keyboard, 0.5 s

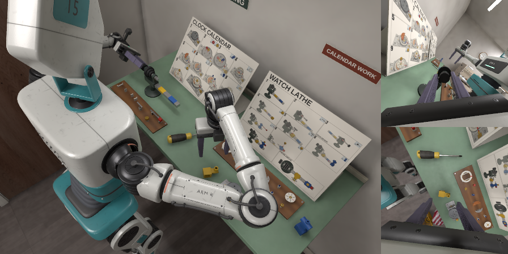R 89 843 545, 0 100 0, 99 0 13, 78. L -207 888 1036, 64 0 -77, -51 -75 -43, 42. Base. Camera 1003, 1 79 61, 100 -1 0

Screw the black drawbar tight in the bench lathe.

L> k17 j21 x6
